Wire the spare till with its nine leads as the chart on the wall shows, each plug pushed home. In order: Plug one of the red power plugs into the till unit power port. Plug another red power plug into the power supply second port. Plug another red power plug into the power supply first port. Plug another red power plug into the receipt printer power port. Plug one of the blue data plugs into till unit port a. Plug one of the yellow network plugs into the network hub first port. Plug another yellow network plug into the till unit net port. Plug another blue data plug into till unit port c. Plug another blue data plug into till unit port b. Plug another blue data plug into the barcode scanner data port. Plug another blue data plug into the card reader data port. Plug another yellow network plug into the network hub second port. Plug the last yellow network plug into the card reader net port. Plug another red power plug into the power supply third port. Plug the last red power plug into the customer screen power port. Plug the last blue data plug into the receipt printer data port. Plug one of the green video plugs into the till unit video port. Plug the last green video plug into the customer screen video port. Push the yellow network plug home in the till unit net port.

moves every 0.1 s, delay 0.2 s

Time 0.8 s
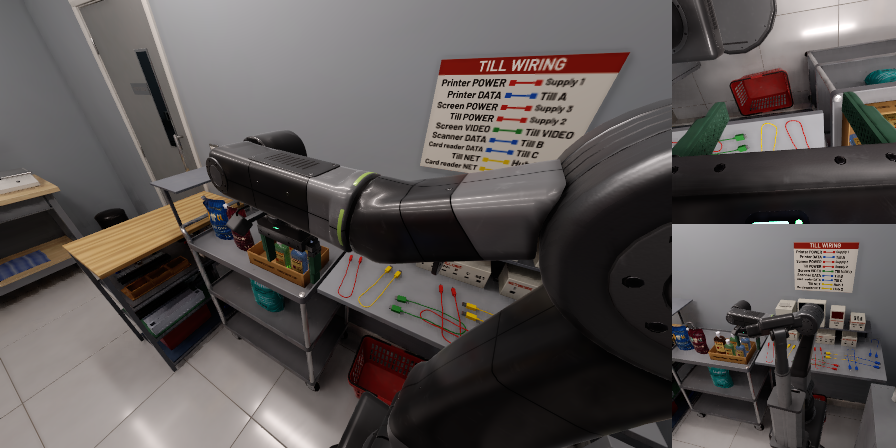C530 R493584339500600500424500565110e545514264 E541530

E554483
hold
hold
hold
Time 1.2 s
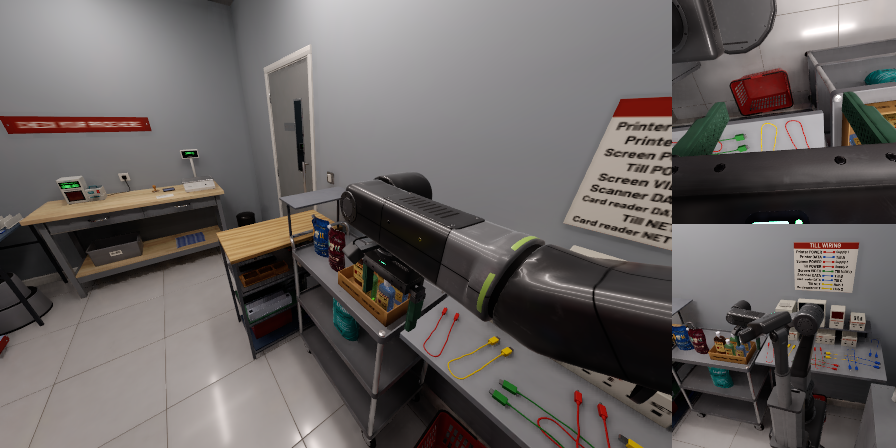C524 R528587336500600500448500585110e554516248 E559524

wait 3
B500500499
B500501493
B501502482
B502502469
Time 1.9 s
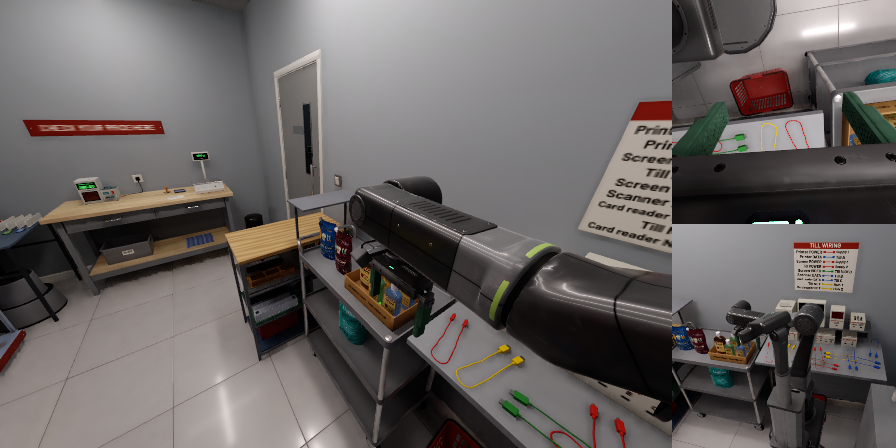C524 R529587335500600500449500586110e554516247 E560524

B502503457
B502505446
B503506438
B504506432
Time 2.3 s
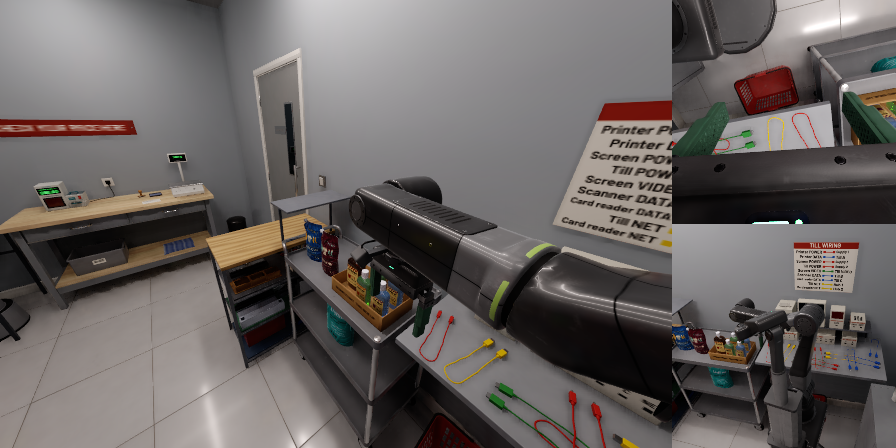C524 R529587336500600500449500586110e554516248 E560524

B504506427
B503506425
B503505427
B504505431
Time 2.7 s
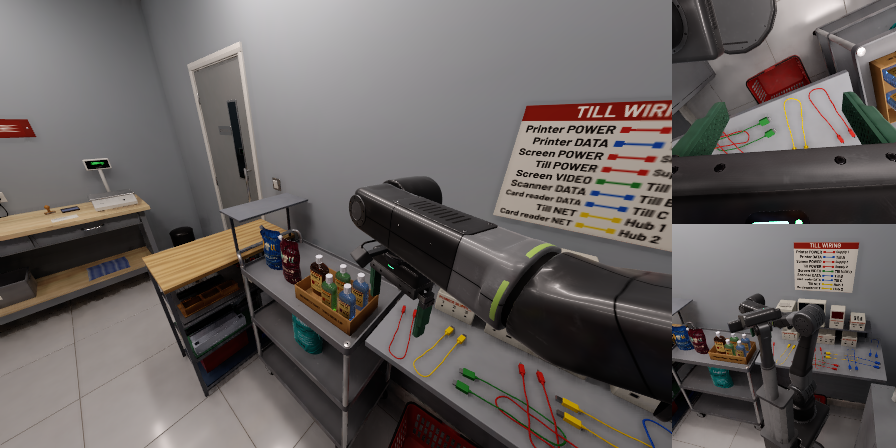C524 R529587335500600500449500586110e554516247 E560524

B503505436
B503505444
B502504453
B502503465
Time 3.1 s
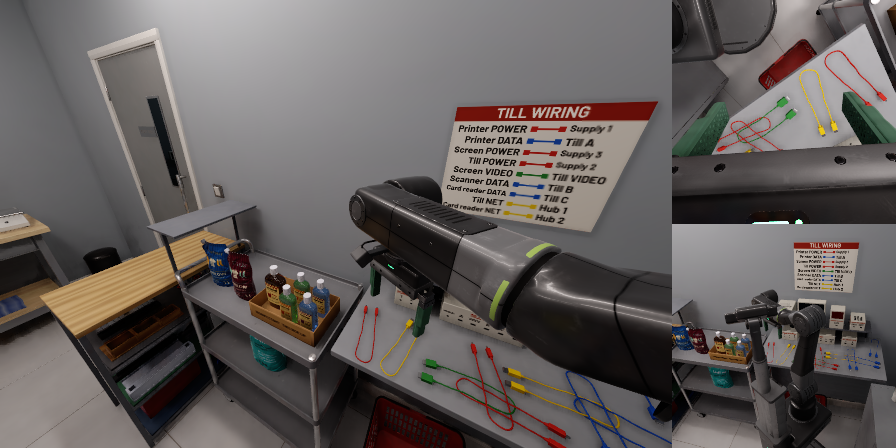C524 R529587335500600500449500586110e554516247 E560524

B501502477
B500501490
B500501493
B500502484
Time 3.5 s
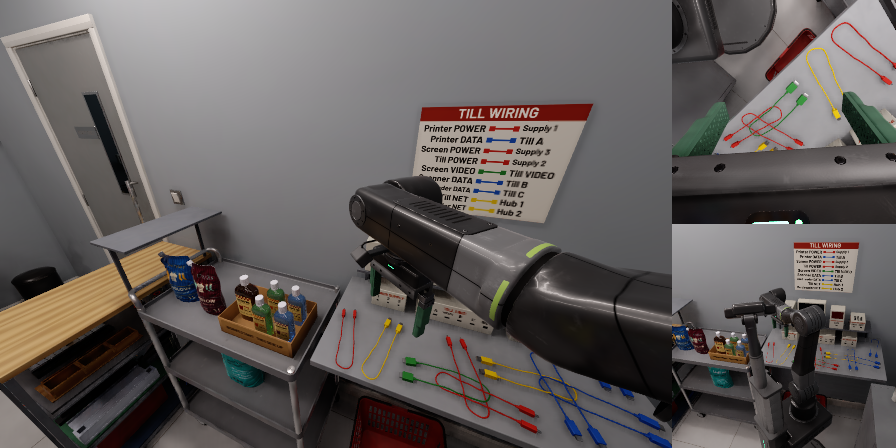C524 R529587335500600500449500586110e554516247 E560524

B499503470
B499504458
B500505448
B500506439
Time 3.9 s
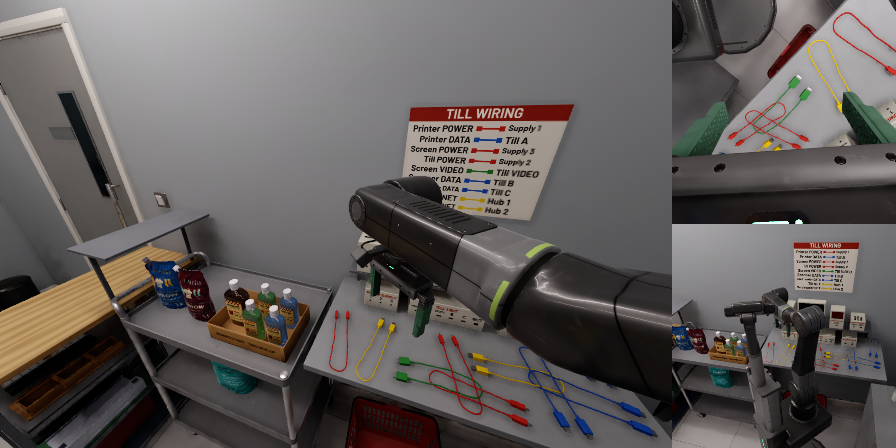C524 R529587335500600500449500586110e554516247 E560524

B499506432
B499506428
B499507426
B500507427
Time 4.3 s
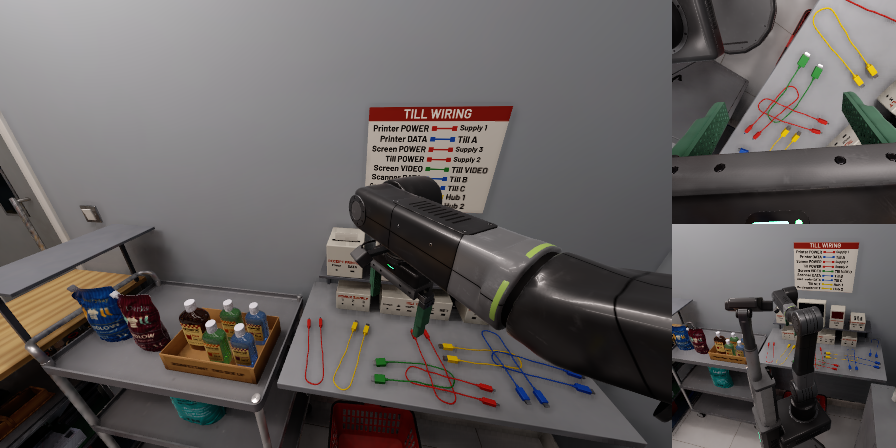C524 R529587335500600500449500586110e554516247 E560524

B500507430
B499506435
B499505442
B500505451
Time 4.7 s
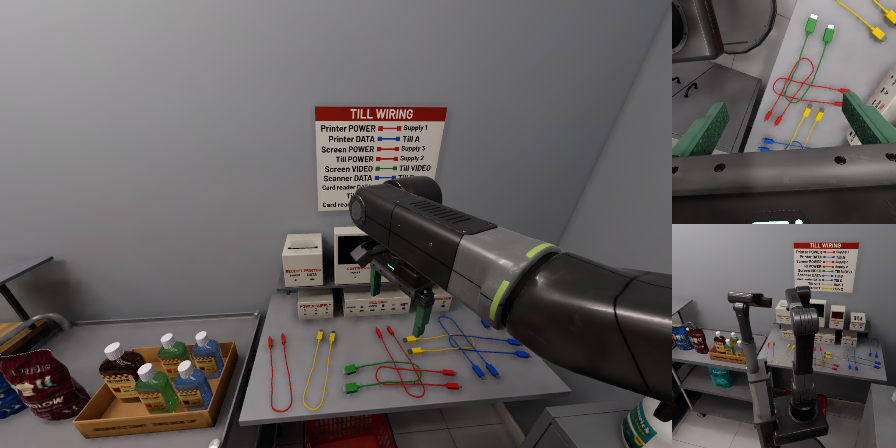C524 R529587335500600500449500586110e554516247 E560524

B500504462
B499502475
B499501488
R501499499
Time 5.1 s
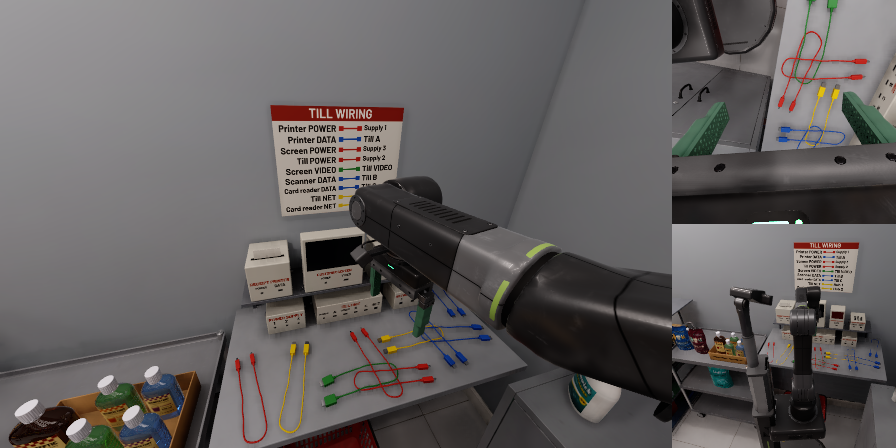C524 R529587335500600500449500586110e554516247 E560524

hold
hold
R507497503503494499460
R513494508505487498460
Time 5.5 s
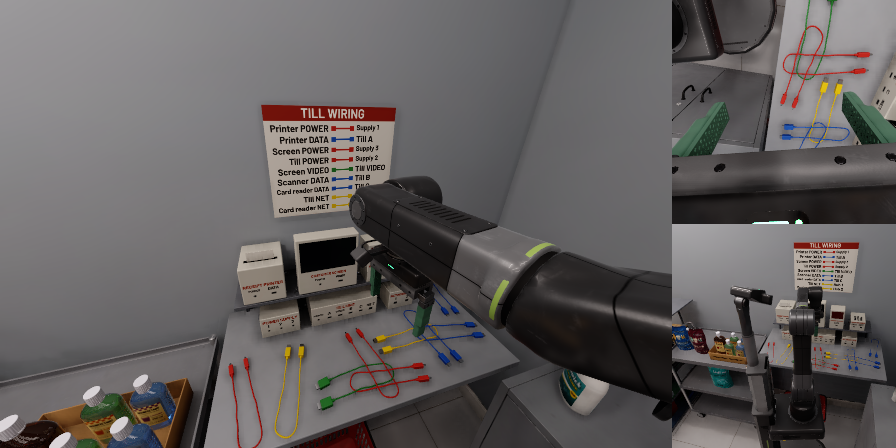C524 R529587336500600500449500586110e554516247 E560524

R518492511507482497460
R521491514509479496460
R523490515510477496460
R523489515511476496462
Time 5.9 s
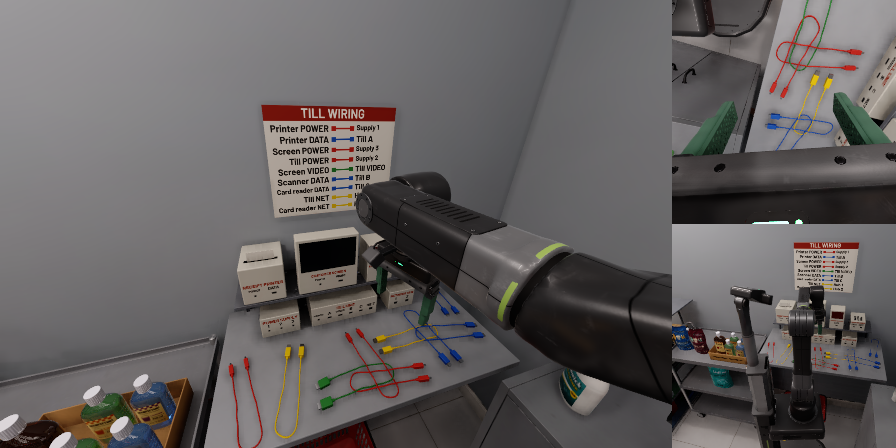C524 R535584340502600509431495573072e555516245 E560524

R523489515511476496500
R523490515510476496500
R524490515510476495500
R524489516511476495500
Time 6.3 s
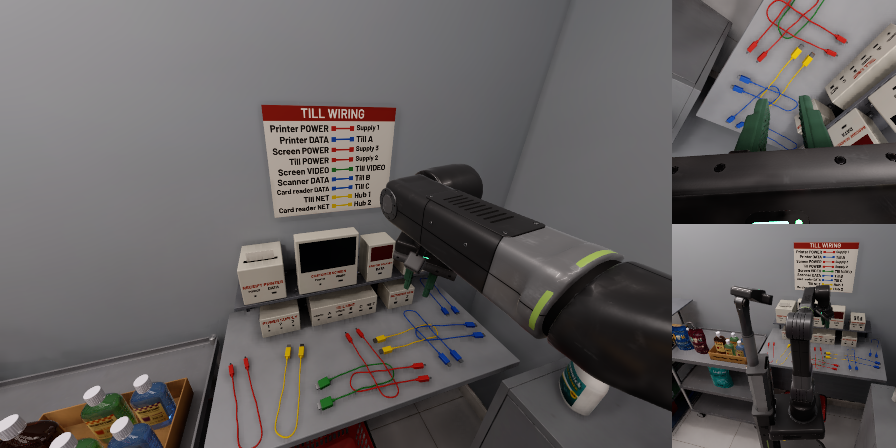C524 R543580346502597524412491546028e555517241 E560524

R523489516511475496500
R523489515510476496500
R522490515510477496500
R520491514509479496500
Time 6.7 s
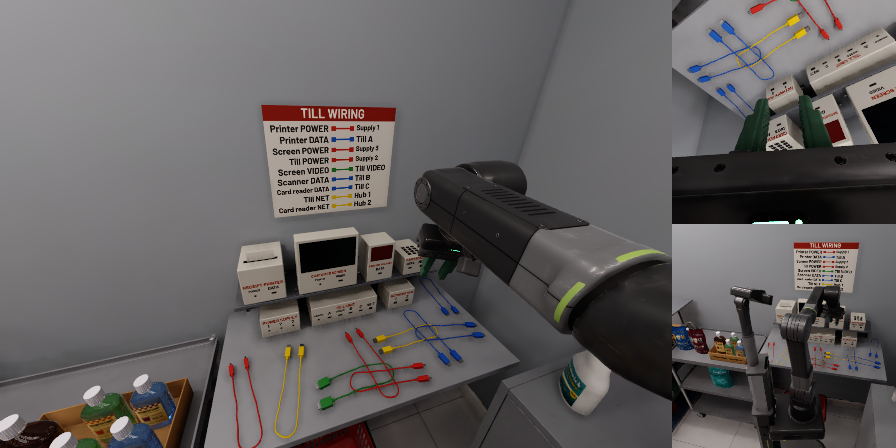C524 R553575353496592539401492509028e552517238 E560524

R517493511507483496500
R512494507506488497500
R506497503503493499500
R502499501
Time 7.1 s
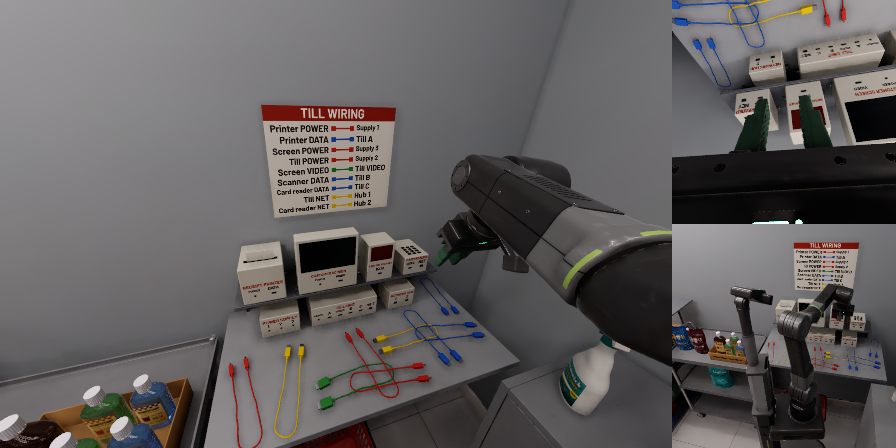C524 R562571359486587548403499475028e549517241 E560524

hold
hold
hold
hold
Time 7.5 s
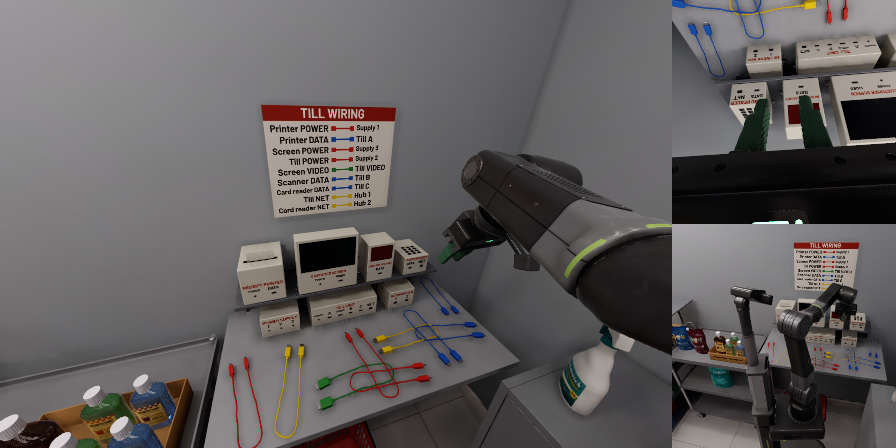C524 R563571360485586549404500471028e548517242 E560524

R501499499
hold
R501500499
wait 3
R500501499
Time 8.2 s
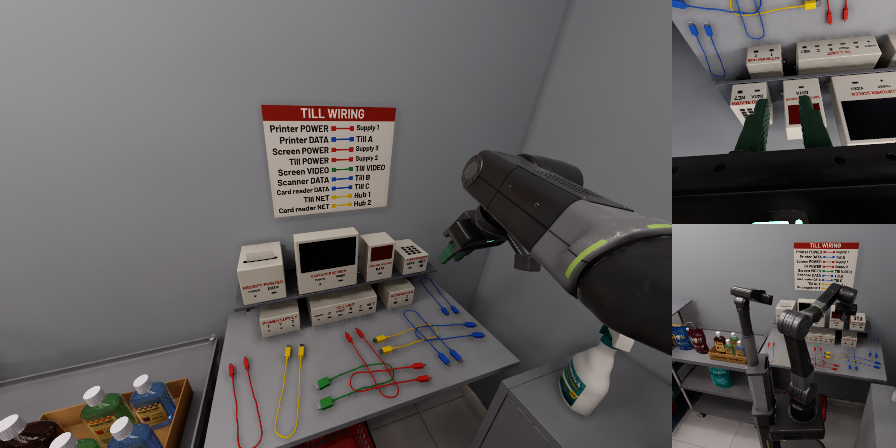C524 R564571360485586549404500471028e548517242 E560524

R500506499e500506499
R500512500e500513499
R501517500e500519500
R501522500e500521499
R500527500e500521500
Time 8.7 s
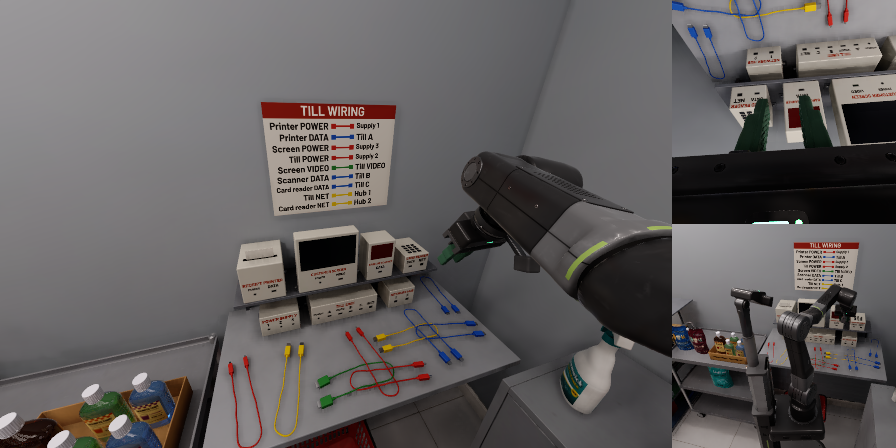C524 R563571360485586549404500471028e548518242 E560524

R500524500e500520499
R501520499e500520499
R501519499e500520499
R500520499e500520499
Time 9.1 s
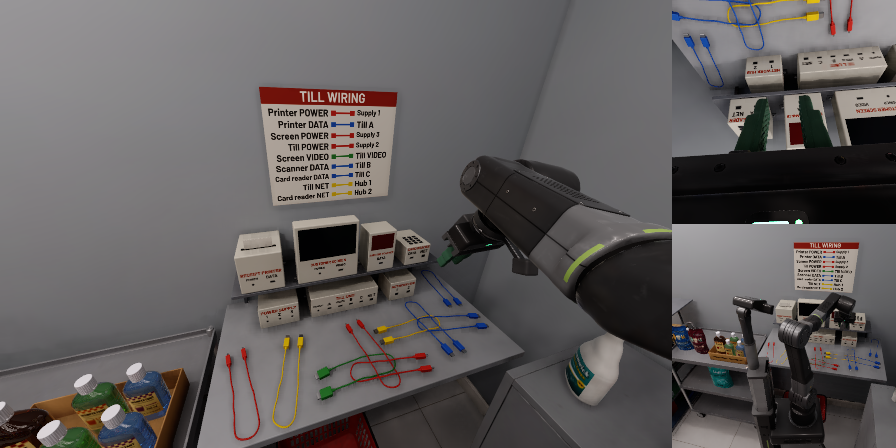C524 R563573360485586549404500471028e548518242 E560524

R500519500e500520499
R500519500e500520499
R501520500e500520500
R501520499e500520499
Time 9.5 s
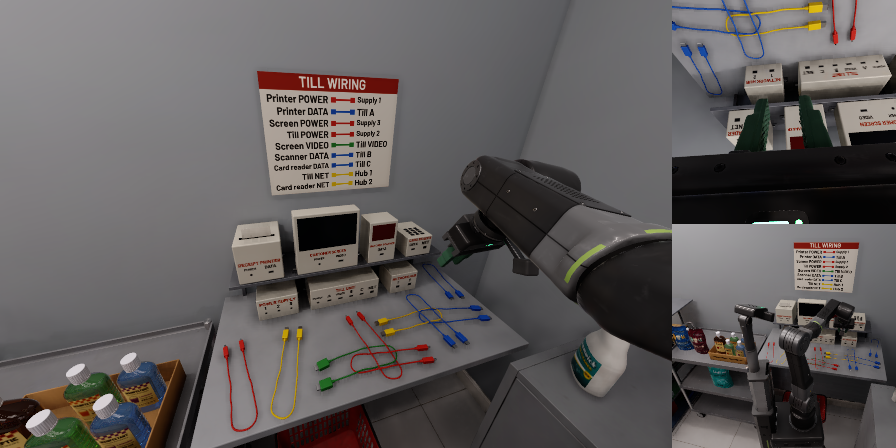C524 R563572360485586549404500471028e548517241 E560524

R500520499e500520499
R500519500e500520499
R500519500e500520500
R501518500e500520499
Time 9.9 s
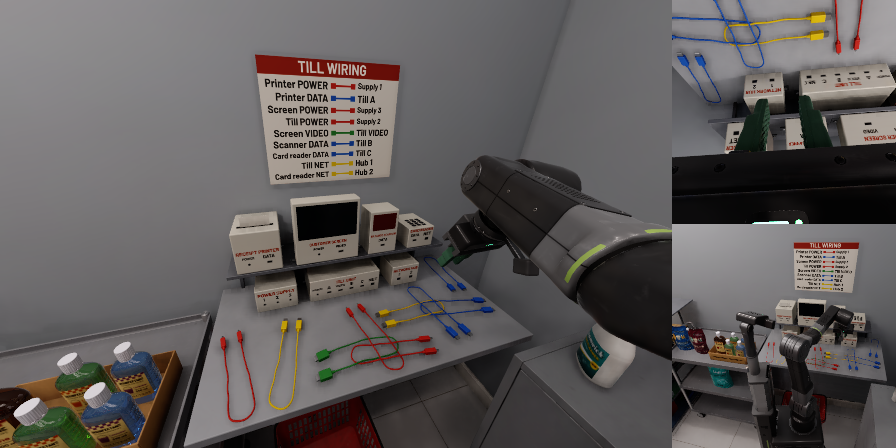C524 R563573360485586549404500471028e548517241 E560524

R501514499e500520499
R500508499e500514499
R500502500
hold
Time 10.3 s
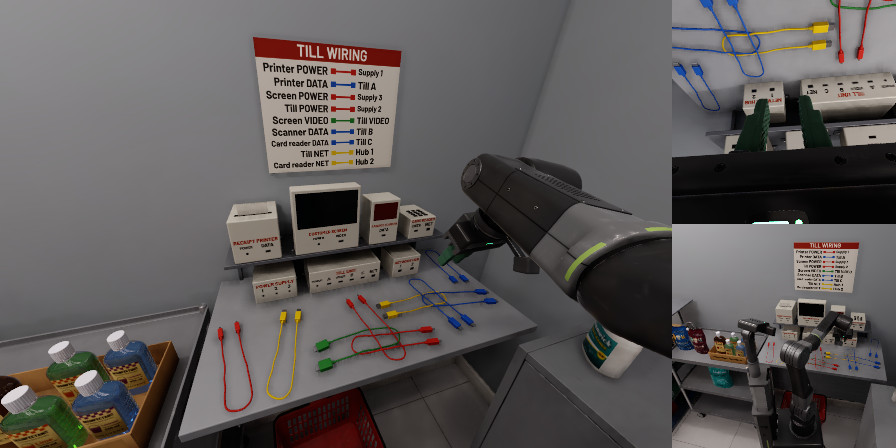C524 R564571360485586549404500471028e548517241 E560524

hold
hold
hold
R498509499501507500494
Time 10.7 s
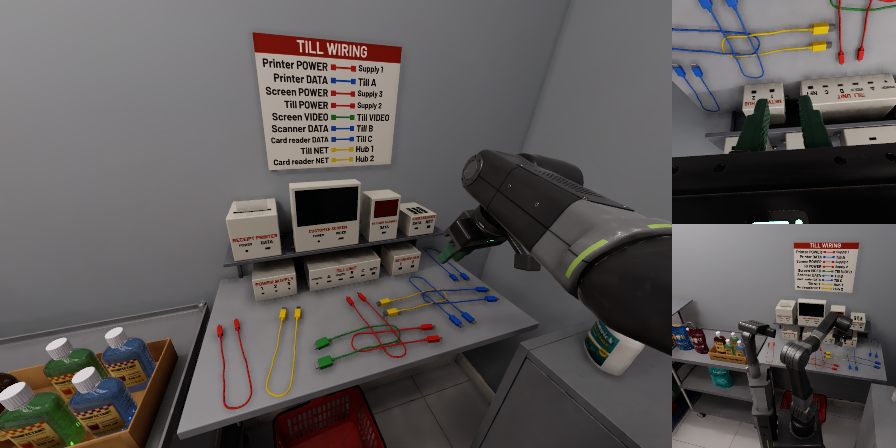C524 R563571360485586549404500471028e548517241 E560524

R496518499500515500500
R495522499500521500500
R495523499500526500500
R495522499500528500500
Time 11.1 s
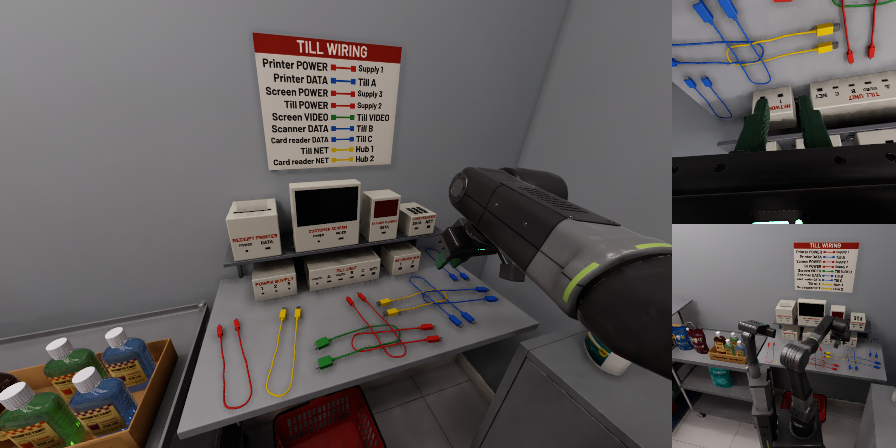C524 R562576360493586551401500486028e549517240 E560524

R495522499500528500500
R495521500500529500500
R496520500500529501500
R496519499500529501500
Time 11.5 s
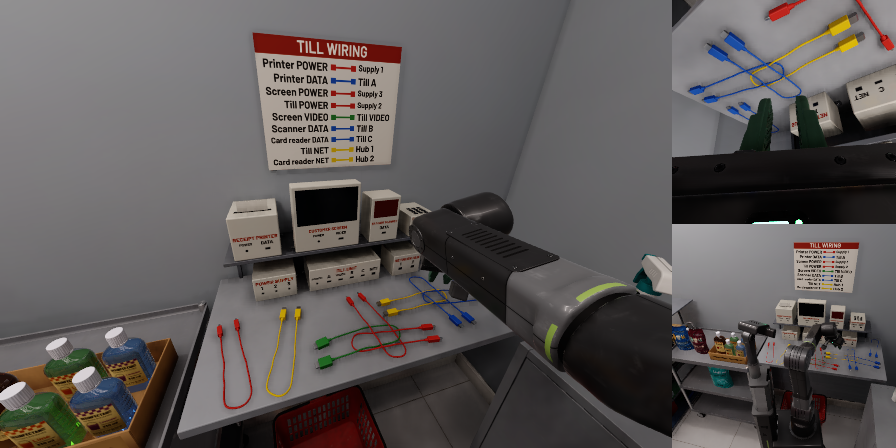C524 R560587360517586548406501533022e553517242 E560524

R496519498500529500500
R495520499500529500500
R496520499500529501500
R496521499500528501500
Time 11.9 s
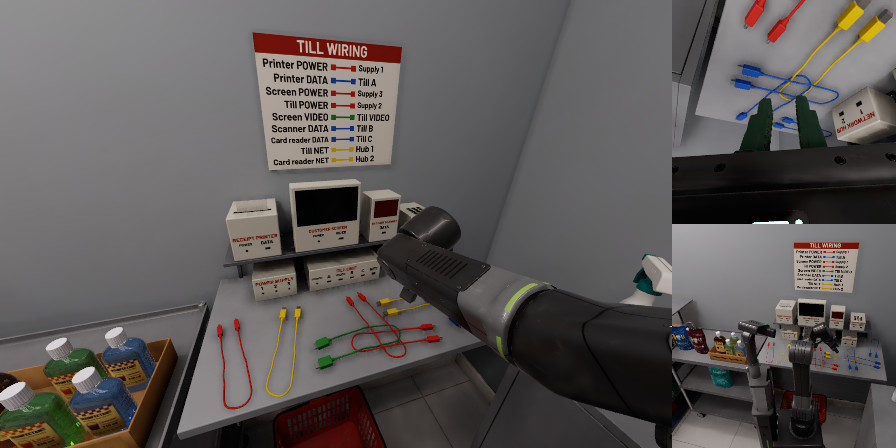C524 R557595359536586536429500571022e551516253 E560524

R495521499500528500500
R495522499500527500500
R496523500500525501500
R497521500500520501500
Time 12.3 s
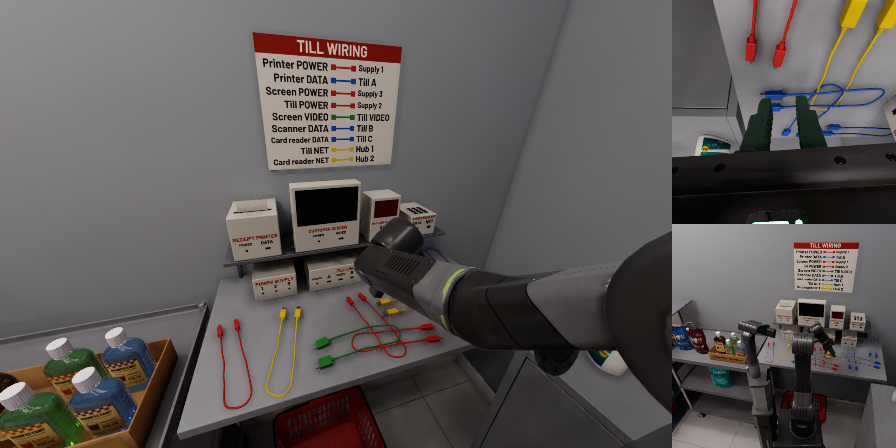C524 R555605359548586518465500594022e545516267 E560524

R498516500500515500500
R499508499500508500500
hold
R501500499
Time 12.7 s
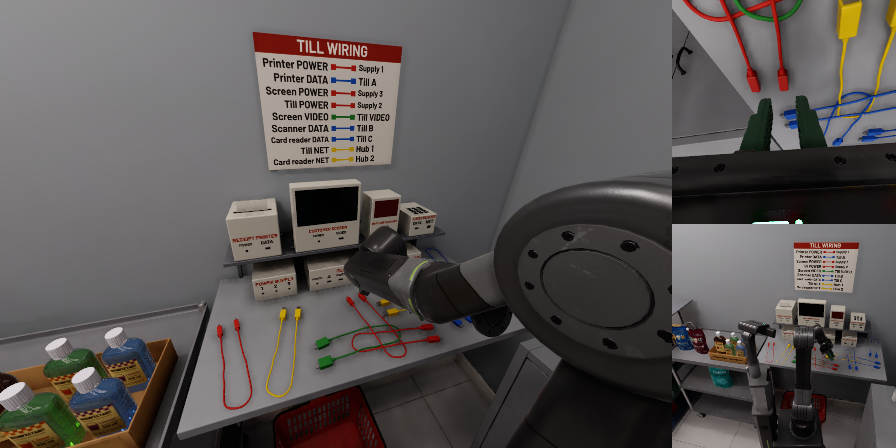C524 R554612359550586506487500599022e542518276 E560524

hold
hold
hold
R507507498
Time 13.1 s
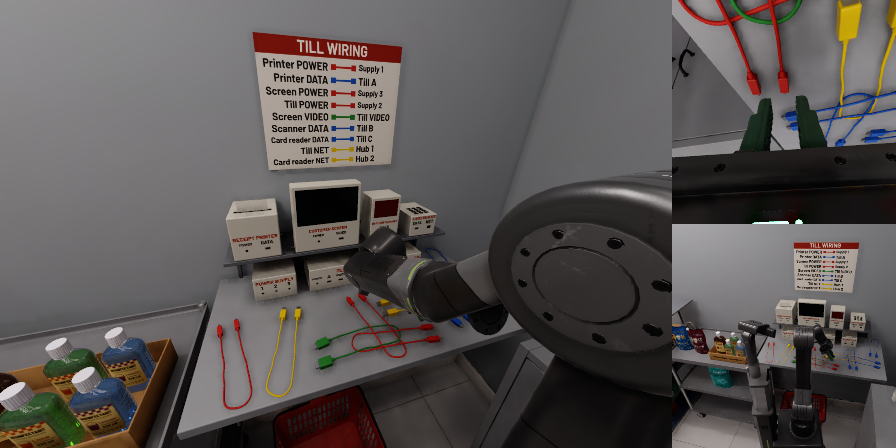C524 R554612359550586506488500599022e541518277 E560524

R514515496
R518520497
R517520498501499501500
R513517500
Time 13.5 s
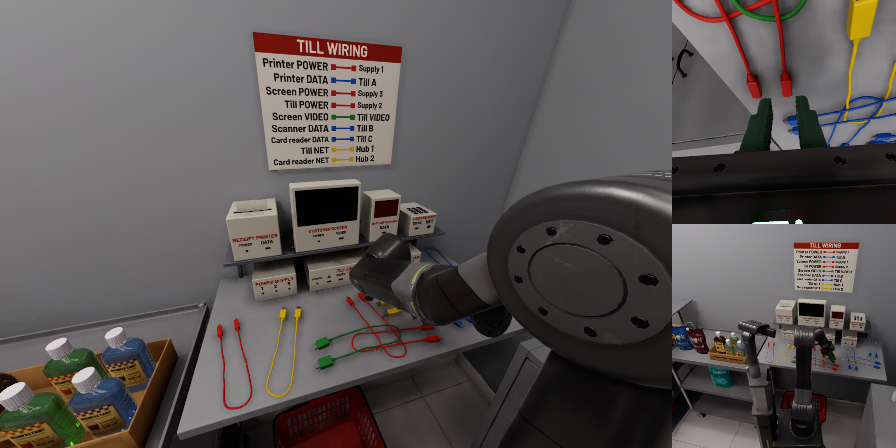C524 R558617358550586506488500599022e542518278 E560524

R509512500500500500500
R505507500
hold
hold
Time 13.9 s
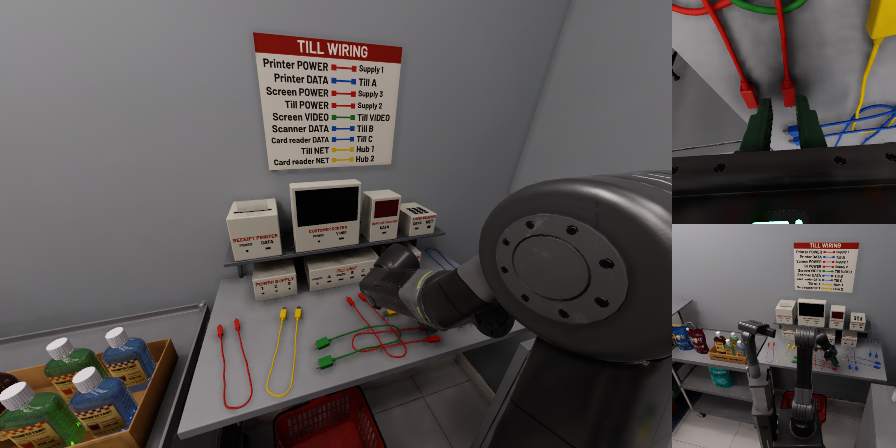C524 R562622359549587507487499599022e542519281 E560524

R498495497
R492485495
R489479495
R490480496
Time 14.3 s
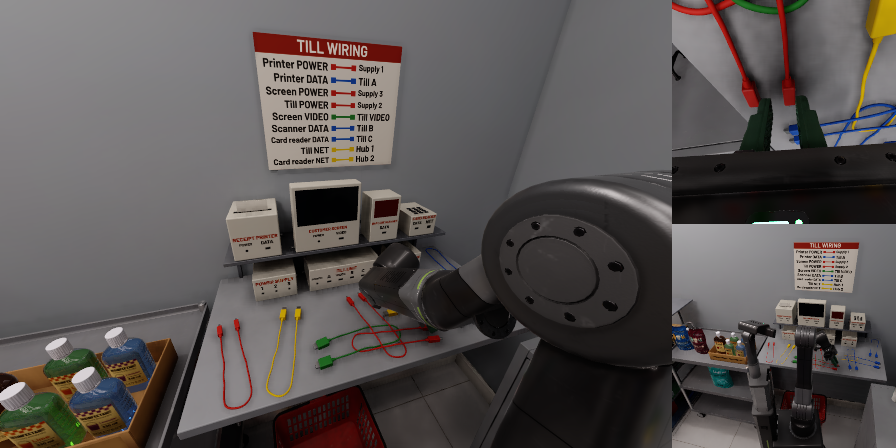C524 R561621358549587507487500599022e542519280 E560524

R494488498
R498495499
hold
R501500499
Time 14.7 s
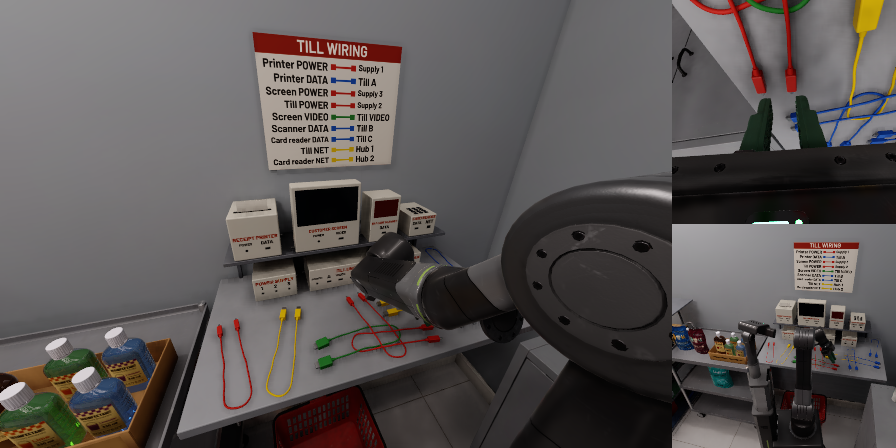C524 R557614357549587507487500599022e543518275 E560524

R502502499
R508511501
R514521503
R515522503
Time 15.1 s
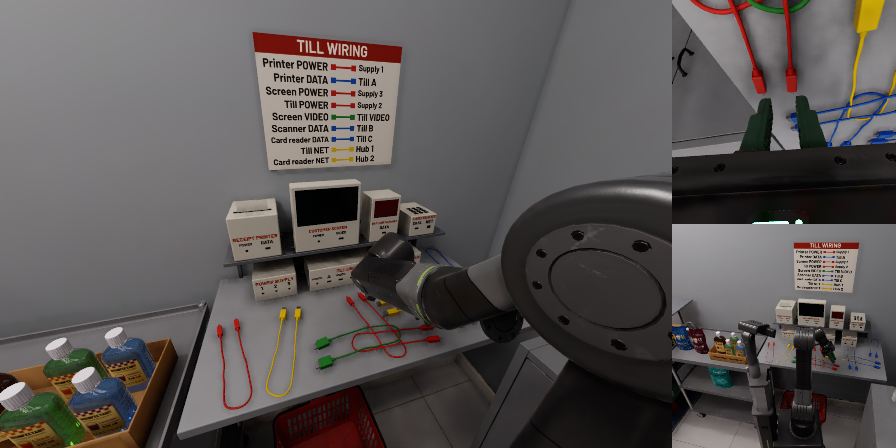C524 R559616357549587507487500599022e543518277 E560524

R512518502
R506510501
hold
hold
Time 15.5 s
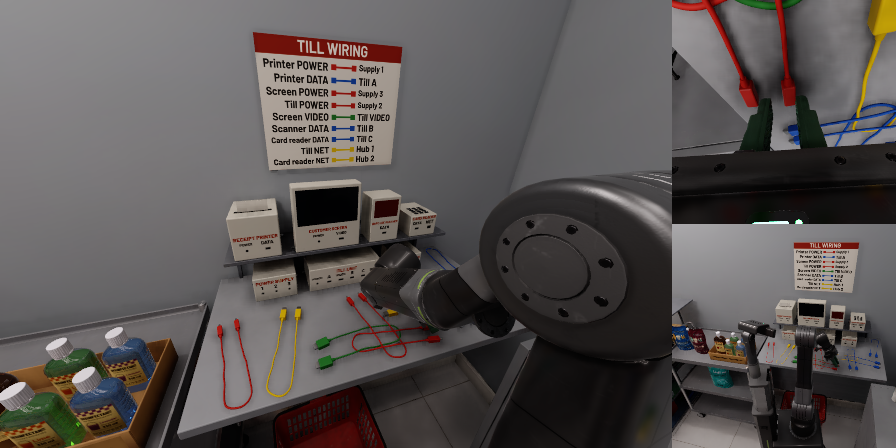C524 R563622359549587507487499599022e543519281 E560524

hold
hold
R498495497
R492485495
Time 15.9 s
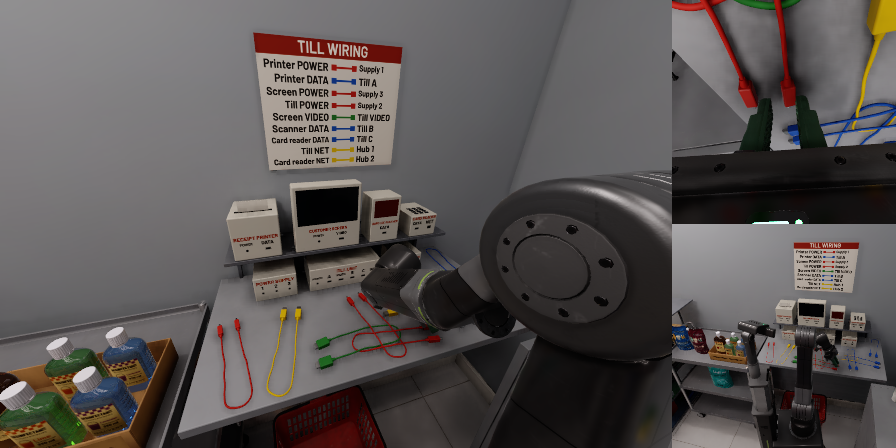C524 R563622359549587508487499599022e543519281 E560524

R489479495
R490480495
R495488497
hold
